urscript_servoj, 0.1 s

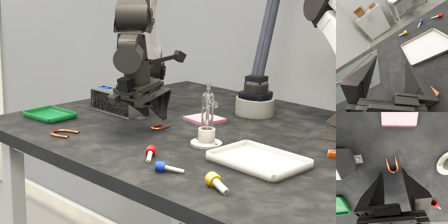R joints 31 21 102 66 84 35, 276 -116 38, -18 2 -98, 6 100 1, 50. L joints -57 -48 172 14 27 95, 280 322 114, 91 -24 -34, -40 -69 -60, 75. Camera 1275 632 362, -79 -56 -25, -59 81 2
servoj([0.5495, 0.3595, 1.7804, 1.1494, 1.4592, 0.6037]) # right
rq_move(85) # right
servoj([-0.9898, -0.8328, 2.9988, 0.2465, 0.4687, 1.6651]) # left
rq_move(0) # left

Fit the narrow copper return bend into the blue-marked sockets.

servoj([0.5502, 0.3650, 1.7805, 1.1494, 1.4593, 0.5971]) # right
